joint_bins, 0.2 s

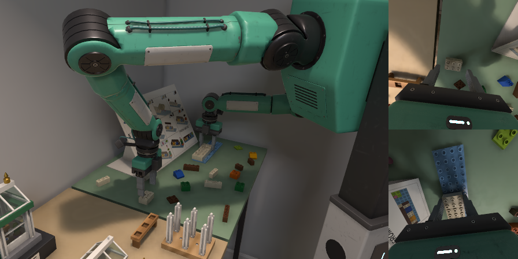R joints 46 -12 -66 52 37 -85 -78, 573 147 28, 0 -1 -100, -72 -70 0, 47. L joints 25 89 -78 118 58 -45 -92, 288 493 54, 0 -1 -100, 73 -68 0, 66. Torso joints 791. Base. Camera -521 694 608, 85 -37 -38, -37 -93 7

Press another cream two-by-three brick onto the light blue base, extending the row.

128 128 128 128 128 128 128 85 128 128 128 128 128 128 128 152 128 128 128 128
